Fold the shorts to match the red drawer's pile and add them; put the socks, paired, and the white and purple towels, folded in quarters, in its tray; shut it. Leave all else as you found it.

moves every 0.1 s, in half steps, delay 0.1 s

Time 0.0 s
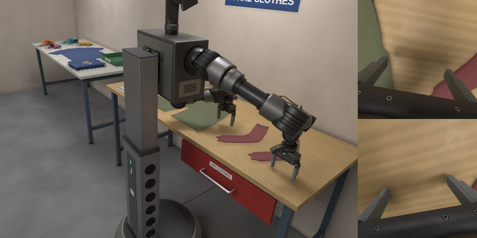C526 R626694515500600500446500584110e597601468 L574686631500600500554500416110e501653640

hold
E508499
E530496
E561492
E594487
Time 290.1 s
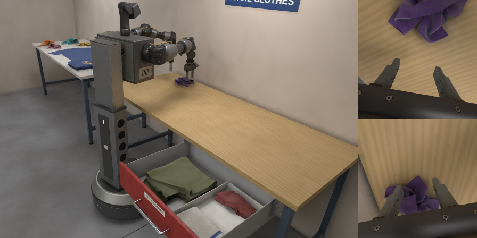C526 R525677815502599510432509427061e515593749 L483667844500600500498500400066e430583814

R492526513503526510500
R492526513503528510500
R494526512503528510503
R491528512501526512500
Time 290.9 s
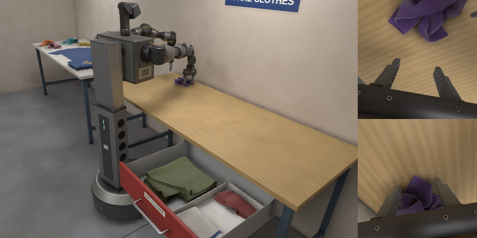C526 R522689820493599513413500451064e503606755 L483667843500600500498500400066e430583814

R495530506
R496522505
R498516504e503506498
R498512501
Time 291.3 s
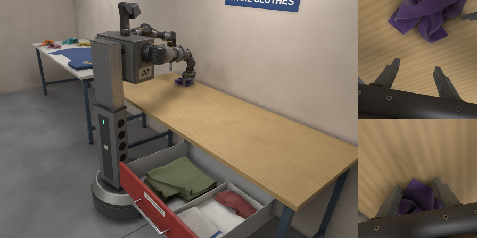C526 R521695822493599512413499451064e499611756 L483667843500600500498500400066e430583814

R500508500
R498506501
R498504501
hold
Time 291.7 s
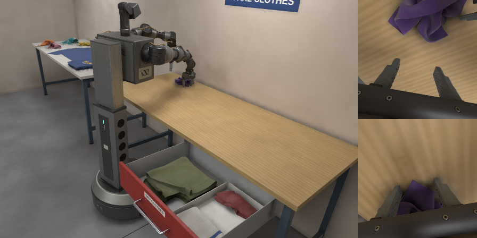C526 R521697822493599513413500452064e499612756 L483667843500600500498500400066e430583814

hold
R500502500501500502492
R498502501
R498504501500500500500
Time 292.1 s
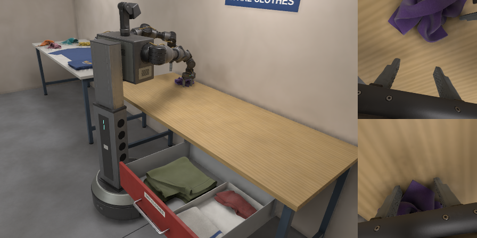C526 R521697822493599513412500452061e499612756 L483667843500600500498500400066e430583814

hold
R498504501500500500497
R498504501500500500490
hold
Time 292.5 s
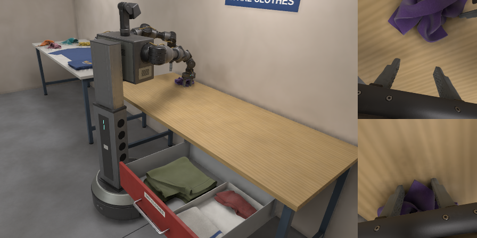C526 R521697822493599513413500452047e499612756 L483667843500600500498500400066e430583814

hold
R500504503
R500504503500500500490
R498504504501500502490
R500504503501500502490
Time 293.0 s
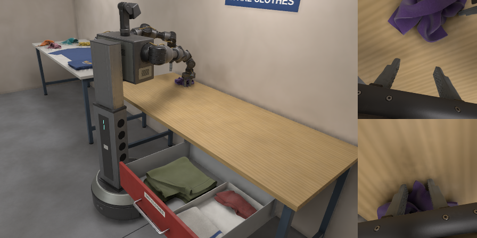C526 R521697822493599513413500452036e498612756 L483667843500600500498500400066e430583814

hold
R497504502500500500503e508494497
R497504502500500500492e508494497
Re502500499
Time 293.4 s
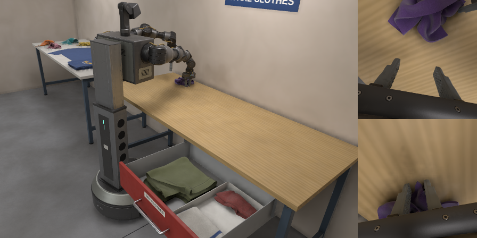C526 R521697822493599513412500452026e499612756 L483667843500600500498500400066e430583814

R496504501500500500490
hold
hold
hold
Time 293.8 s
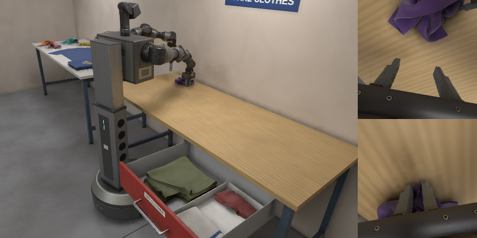C526 R521697822493599513412500452019e499611756 L483667843500600500498500400066e430583814

R497504502501500502491
R497504502501500502490
R497504502500500500490
hold
R498504504500500500504
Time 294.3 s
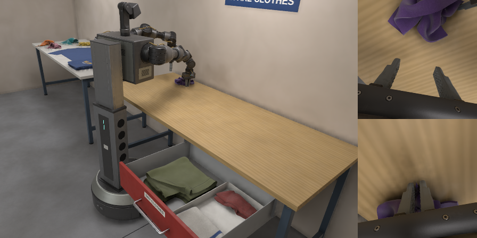C526 R520697822493599513412500452009e499611756 L483667843500600500498500400066e430583814

hold
R497504502501500502494
R497504502501500502494
R497504502500500500494
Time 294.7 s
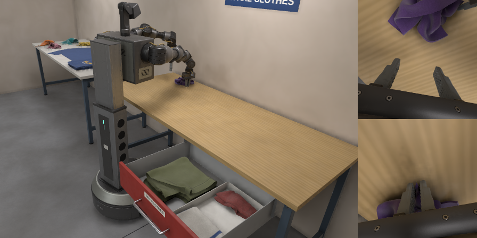C526 R520697823493599513412500452012e499611756 L483667843500600500498500400066e430583814

hold
hold
R500504503501500502500
hold
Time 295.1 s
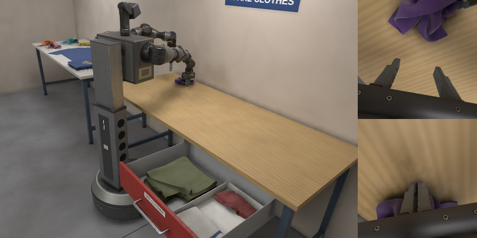C526 R520697823493599513412500452005e498611756 L483667843500600500498500400066e430583814

hold
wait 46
R502506499508500504500 L507510492500488497497
R500504497514500509500 L514520485501478494500
R502502496516500511500 L518526481501474494500
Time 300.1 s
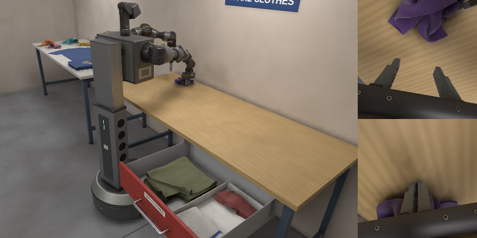C526 R520697823492599515412500452005e501611755 L484667843501600501501501400066e429583814

R504500495516500511500 L521526482501474494494
R505500494517500510500 L520524480501472494500
R504498492518500511500 L517524480502472493500
R504496492517500510500 L516524481502472493500
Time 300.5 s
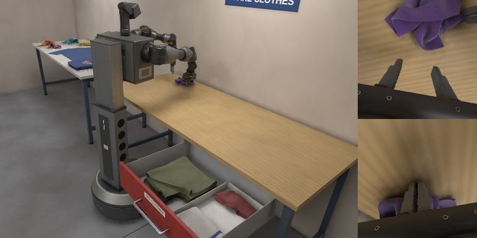C526 R520696822485595527412500452005e519609746 L487673839504600502520501402057e429587816

R504496492517500510500 L516522481502472493495
R505494494517500510500 L517524480501472494500
R504494495516500511500 L518522481501474494497
R504494495517500512500 L517524480501474494500
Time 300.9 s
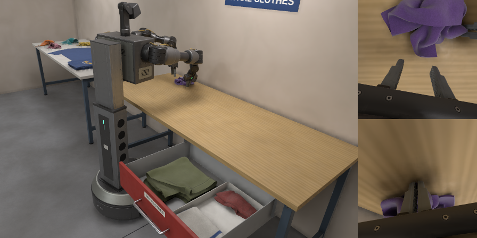C526 R521696821479590538412500452005e530612736 L491678835508600505540501408052e428592816

R504492495518500511500 L516524481504474495497
R502494493517500510500 L516524481504472495500
R501494494517500510500 L516522481502474493500
R502496496 L509514488501484494500
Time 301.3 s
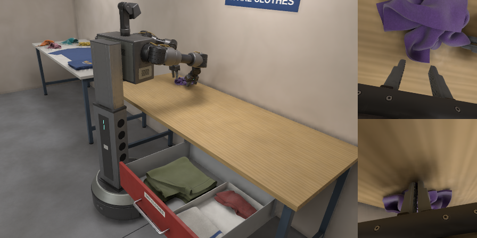C526 R521694820473583549412500452005e538616727 L494683831510599508557501418046e430596815

hold
L498500501500500500500
hold
hold
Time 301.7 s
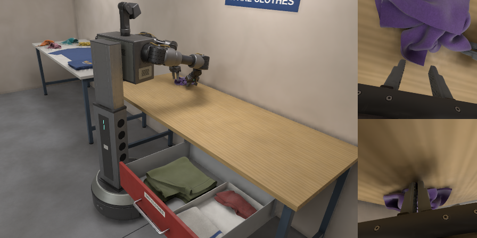C526 R522694819471580553412500452005e540617724 L495685829512599509563500422046e430598815

L505516496
L506532495
L506540495
L506536498
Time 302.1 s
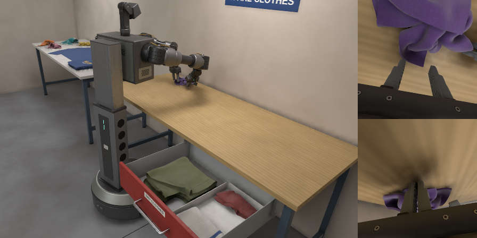C526 R522694819471580553412500452005e540617724 L496688829512599509562500422046e431600814

L504530499
L502528499
L501522502
L501518502
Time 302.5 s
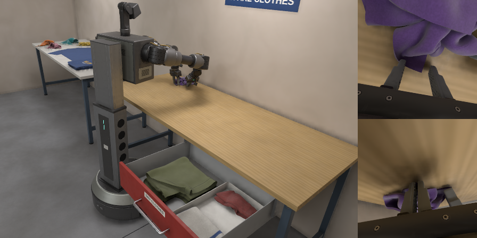C526 R522694819471580553412500452005e540617724 L497694828512599509562500422046e432605811

L500510500
hold
hold
hold
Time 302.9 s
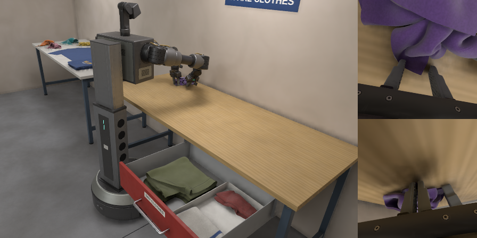C526 R522694819471580553412500452005e540617724 L497696828512599510562500422046e433607810

hold
L500504500498500501493
hold
hold
hold
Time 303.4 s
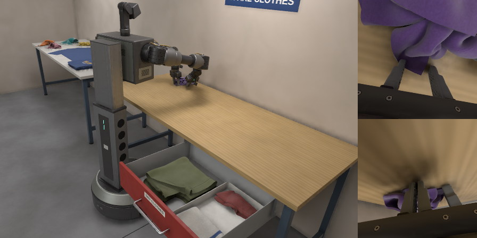C526 R522694819471580553412500452005e540617724 L497696829511599510563501422040e434607810

L500504500499500498500
hold
L500504500500500500490
L500504500500500500490
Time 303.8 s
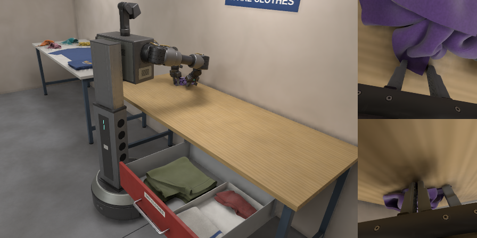C526 R522694819471580553412500452005e540617724 L497696829511599510563500422033e433607810

L500504497499500498503
hold
hold
hold
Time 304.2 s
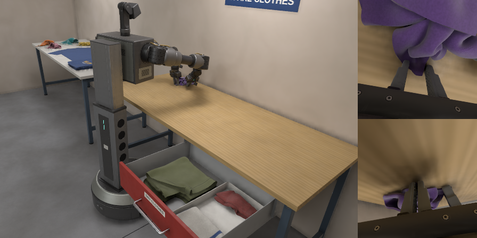C526 R522694819471580553412500452005e540617724 L497696829512599510563500422033e433607811

L500504500498500501490
L500504500498500501490
L500504500500500500490
L500504497500500500503
L500504497500500500495
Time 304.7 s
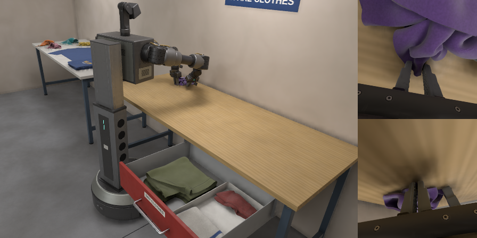C526 R522694819471580553412500452005e540617724 L497696829511599510563501422023e433607810

hold
hold
hold
L499504498497500500492
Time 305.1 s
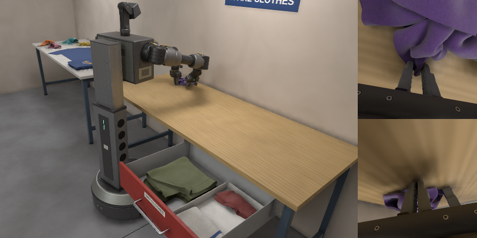C526 R522694819471580553412500452005e540617724 L497696829511599510563501422018e433607810

hold
hold
hold
L500504500500500500494
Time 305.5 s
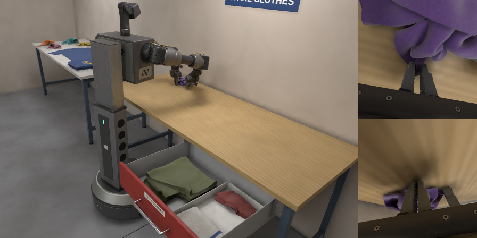C526 R522694819471580553412500452005e540617724 L497696829512599510563500422011e433607810

L500504500500500500494
hold
hold
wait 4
R500478497500498497500 L497480502503510500500e490476513
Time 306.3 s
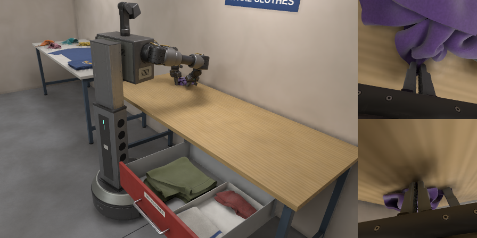C526 R522694819471580553412500452005e540617724 L497696829512599510563500422006e433607810

R502456493498496494500 L492456506506520498500e479452531
R504444492497496492500 L490440510509524498490e471446532
R503444490496496491500 L488436507509524498500
R500446490496496491500 L489438506509524498500
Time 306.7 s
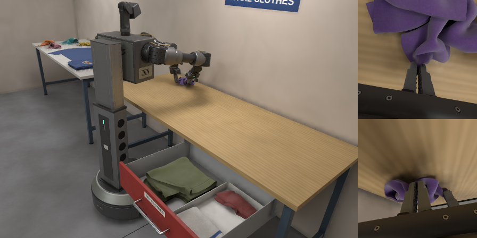C526 R522685818473582551414503450005e542612723 L496687830514598513552504415005e430599815

R502444489497496492500 L490438507509524498500
R502446489497496492500 L489440506509524498500
R502444489498498491500 L489440506509524498500
R500444490500498487500 L488442507512524499500
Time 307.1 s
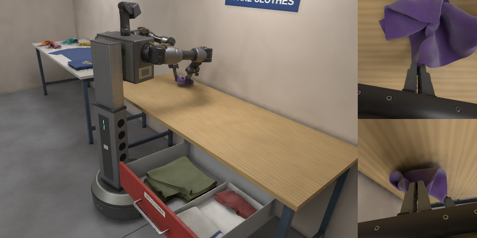C526 R523674816477584548415507447005e544603722 L494675831518597516537509408005e424590820

R500442490504496485500 L488440507514526499500
R499446488502496483500e507454490 L488442504516526498500e471448512
R499444488504498482500e506452491 L488440504518526497500e470446510
R499444488504498482500e506458488 L487442502516524498500
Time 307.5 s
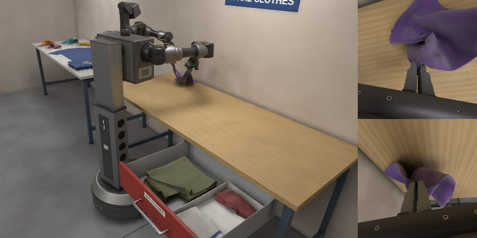C526 R523662814486586550417517446005e545595720 L491662833523595523520518404005e418580823

R499444488505498484500e503456490 L485442504516524498500
R498444487505496484500e501454492 L487442502516526498500
R496444488504496482500e500458493 L486444501516526498500
R495442486504498482500 L486442501516524495500
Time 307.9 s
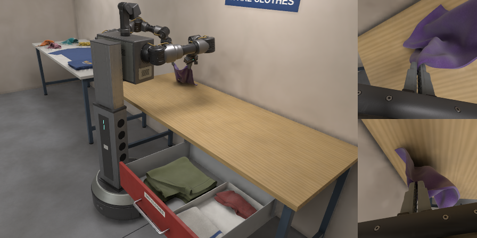C526 R522650811495585553421529445004e546585718 L488650833530591529503529404005e412570825

R494444485504498482500 L483442500516524495500
R494444485504498482500 L484442499516526498500
R494442485504498482500 L484442499516526498500
R494444485505496484500 L485444496518524497500
